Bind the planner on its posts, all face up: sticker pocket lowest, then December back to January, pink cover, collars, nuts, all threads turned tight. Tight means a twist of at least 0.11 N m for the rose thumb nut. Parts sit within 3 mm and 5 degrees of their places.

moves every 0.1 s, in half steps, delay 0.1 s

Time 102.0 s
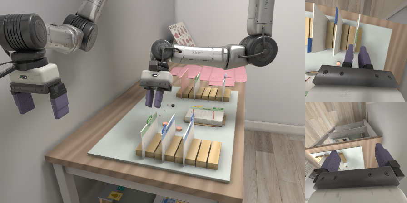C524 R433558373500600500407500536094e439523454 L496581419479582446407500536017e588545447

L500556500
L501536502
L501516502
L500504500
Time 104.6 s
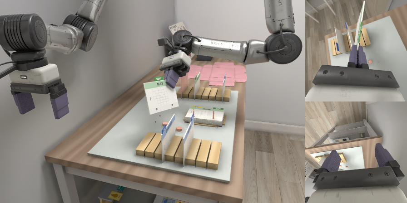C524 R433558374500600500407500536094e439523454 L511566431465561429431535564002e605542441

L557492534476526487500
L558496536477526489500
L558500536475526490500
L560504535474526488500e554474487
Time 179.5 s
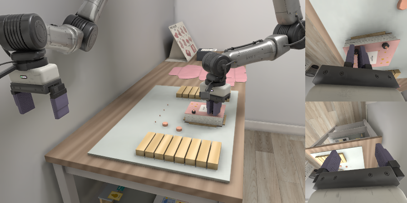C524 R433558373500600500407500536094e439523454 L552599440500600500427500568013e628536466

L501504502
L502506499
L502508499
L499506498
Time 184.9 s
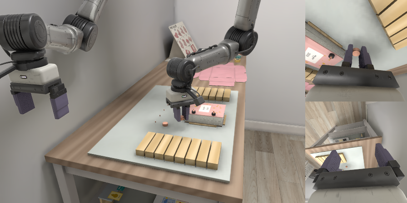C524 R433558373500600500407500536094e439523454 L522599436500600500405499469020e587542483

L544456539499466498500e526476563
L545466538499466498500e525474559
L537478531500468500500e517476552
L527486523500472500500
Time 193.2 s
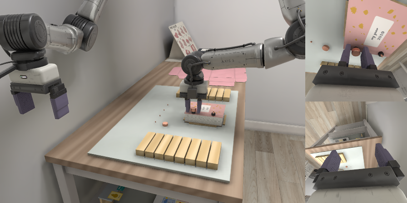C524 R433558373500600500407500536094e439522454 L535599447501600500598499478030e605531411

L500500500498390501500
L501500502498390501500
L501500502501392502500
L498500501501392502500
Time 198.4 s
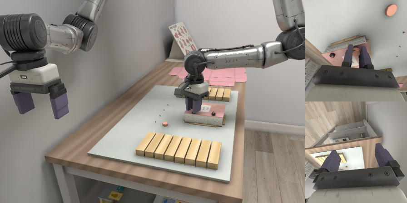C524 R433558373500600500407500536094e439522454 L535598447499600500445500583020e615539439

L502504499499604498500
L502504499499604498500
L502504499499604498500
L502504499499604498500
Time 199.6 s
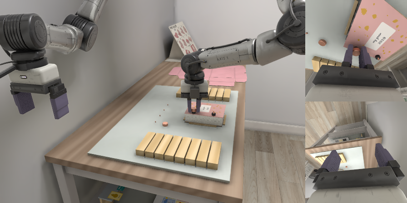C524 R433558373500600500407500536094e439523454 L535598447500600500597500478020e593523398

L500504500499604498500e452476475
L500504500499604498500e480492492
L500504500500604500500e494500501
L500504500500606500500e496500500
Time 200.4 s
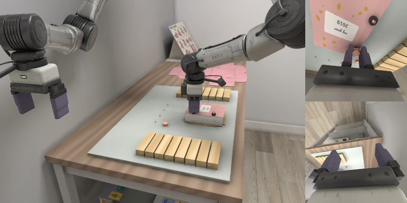C524 R433558373500600500407500536094e439523454 L535598447500600500476499403020e583517391

L498504501499592498500
L500504500500576500510
L500504500500544500500
hold
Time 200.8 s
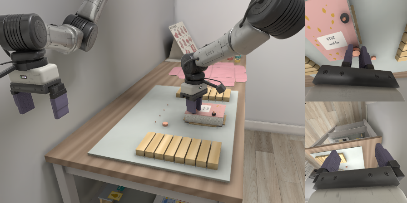C524 R433558373500600500407500536094e439523454 L535598447500600499424499435020e570510387

hold
hold
hold
hold
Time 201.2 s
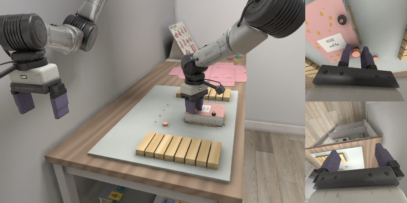C524 R433558373500600500407500536094e439523454 L535599447500600499422500437030e568509387

L499500503
hold
hold
hold
L500500500500470500500
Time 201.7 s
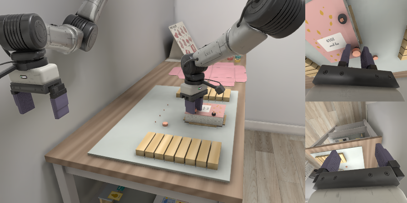C524 R433558373500600500407500536094e439523454 L535599447500600499422500437030e568509387

L500500500500438500500
L500500500500416500500
L500500500501402502500e577544529
L500500500501396502500
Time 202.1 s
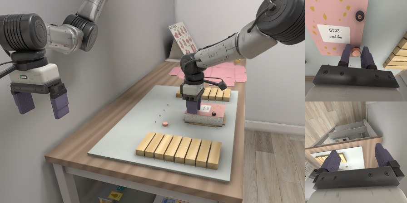C524 R433558373500600500407500536094e439523454 L535599447500600500462500408030e576514389

L503500501500396500500
L500500500498396501500
L498500501498396501500
L500500500500396500500
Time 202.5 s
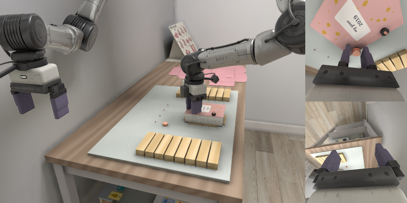C524 R433558373500600500407500536094e439523454 L535599447500600500539500408030e592523397

L500502500500396500500
L500502500498396501500
L500500500498396501500
L500500500498396501500
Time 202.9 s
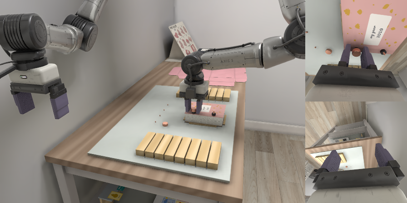C524 R433558373500600500407500536094e439523454 L535599447500600500593500464030e603530408

L500500500500398500500
L498500501500396500500
L500500500498396501500
L500500500498396501500
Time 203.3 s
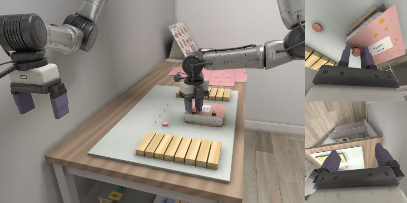C524 R433558373500600500407500536094e439523454 L535599447500600500591500541030e610535422

L500500500498398501500
L498500501498396501500
L499500503500396500500
L501500502500396500500
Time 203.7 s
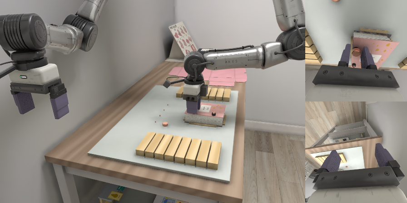C524 R433558373500600500407500536094e439523454 L535599447500600500534500594030e615539437

L500500500498398501500
L500500500498396501500
L500500500500396500500
L500500500500396500500
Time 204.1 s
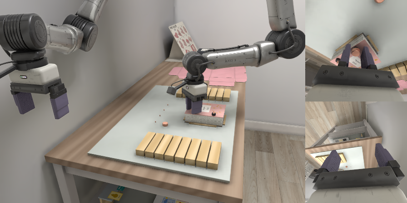C524 R433558373500600500407500536094e439523454 L535599447500600500457500590030e616541455

L498500501498396501500
L498500501498396501500
L500498500498396501500
L500498500498398501500
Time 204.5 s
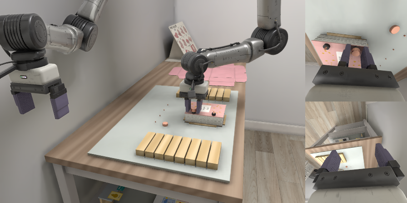C524 R433558374500600500407500536094e439523454 L535599447500600500406500533030e611541475

L500500500500396500500e453484581
L498500501500396500500
L498500501498398501500
L499500503498396501500e433472573
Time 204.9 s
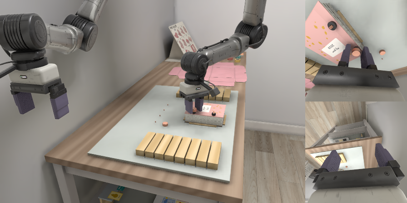C524 R433558373500600500407500536094e439523454 L535599447500600500410500456030e601538493

L500498500500396500500e445476551
L499498498500396500500e467486527
L499500498499396498500e488496508
L500500500499396498500e500500500
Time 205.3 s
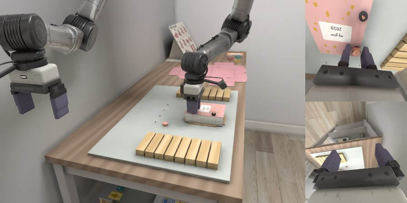C524 R433558373500600500407500536094e439523454 L535598447500600500469500405030e590533505

L500500500498398501493e501500502
L500500500498410501500e503500501
L500500500500426500500e505502496
L499500498500456500500
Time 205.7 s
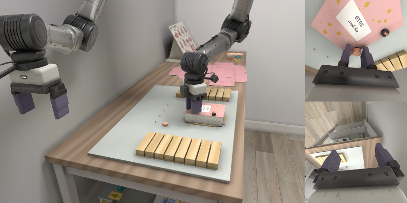C524 R433558374500600500407500536094e439523454 L535598447500600499539499408030e589533505

L500500500e504502498
L499500503500498500493
hold
L500500500
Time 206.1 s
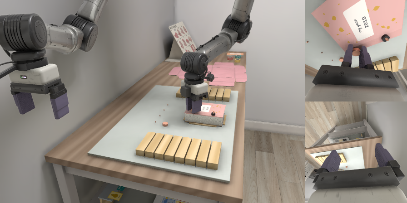C524 R433558373500600500407500536094e439523454 L535599447500600500550499414020e590533505

hold
L500500500500502500493
L500500500500502500504
hold
L500500500500504500500
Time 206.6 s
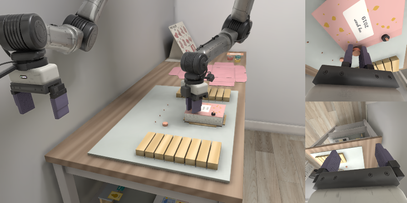C524 R433558373500600500407500536094e439523454 L535599447500600500550499413020e590533505

L500500500500530500500e498498501
L500500500500562500500
L500502500500586500500
L502502499500600500500e565528433
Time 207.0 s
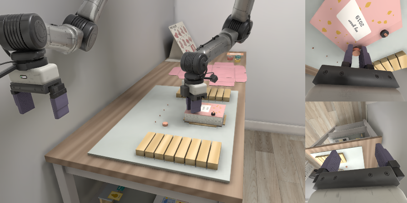C524 R433558374500600500407500536094e439522454 L535598447500600499528499404020e592534503

L500502500500604500500
L500504500500604500500e561524415
L500504500500606500500
L502504499501606497500
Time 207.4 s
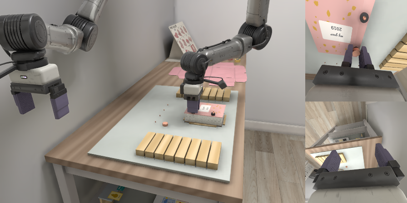C524 R433558373500600500407500536094e439523454 L535599447500600499453499412020e605539487

L502504499499606498500e537510408
L502504499500606500500
L502504499502606499500
L502504499502606499500e517500407
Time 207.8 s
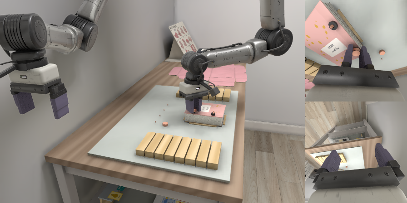C524 R433558373500600500407500536094e439523454 L535599447500600499404500473020e613541468

L502504499499606498500
L502504499499606498500
L502504499500604500500e498490414
L502504499500604500500
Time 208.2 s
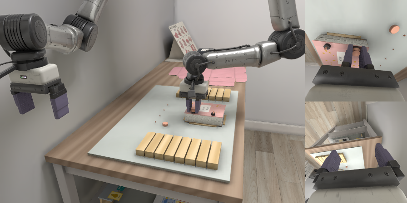C524 R433558373500600500407500536094e439523454 L535599447500600500414500551020e616541449

L502504499499606498500
L502504499499606498500
L502504499499606498500
L500504500499606498500e475480426
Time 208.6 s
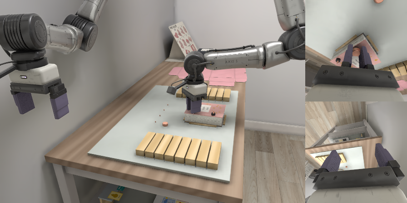C524 R433558373500600500407500536094e439523454 L535599447500600500476500597020e614538432

L500504500499606498500
L500504500500606500500
L500504500500606500500
L500504500499606498500
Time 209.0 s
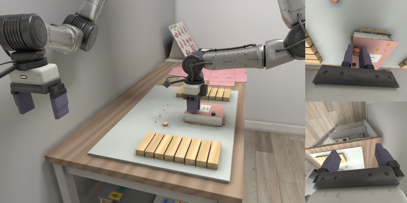C524 R433558373500600500407500536094e439523454 L535599447500600500554501584020e608533417

L500504500499606498500
L500504500500604500500e450468440
L500504500502606499500
L500504500501606497500
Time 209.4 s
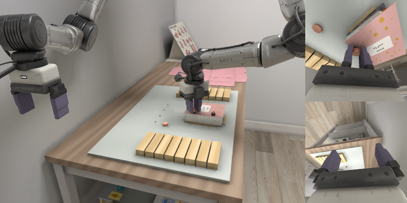C524 R433558373500600500407500536094e439522454 L535599447500600499598500520020e599527404

L500504500500606500500
L500504500500606500500
L500504500500606500500e451474473
L500504500500606500500e480492492
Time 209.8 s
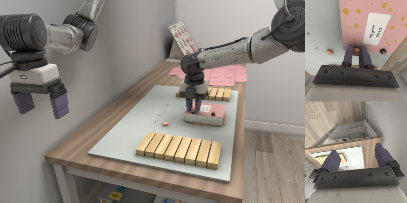C524 R433558373500600500407500536094e439522454 L535599447500600500583500444020e587519393

L500504500500606500500e498502501
L500504500500608500500e499502503
L500504500500606500500e487496497
L500504500500606500500
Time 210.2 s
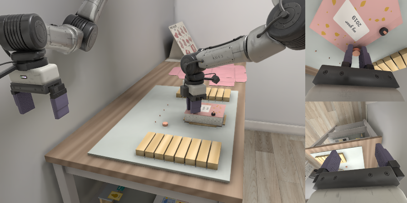C524 R433558374500600500407500536094e439523454 L535599447500600500517500401020e584518392

L500504500500606500500e434466474
L500504500500606500500
L500504500500594500500
L500504500499576498510
